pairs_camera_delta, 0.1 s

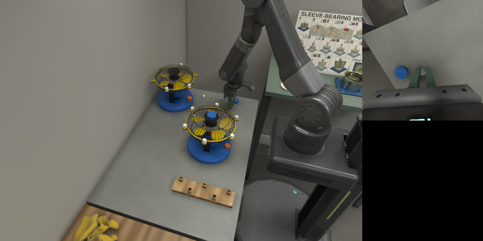R 252 -78 1296, 2 72 69, -55 59 -60, 14. Base. Camera 862, -2 -72 -69

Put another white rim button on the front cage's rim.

position x=-4 y=-13 z=-10 rotation rx=-0.1 ry=-0.9 rz=-0.9 grip=-13 | base forward=+0 left=+0 turn_left=+0.0
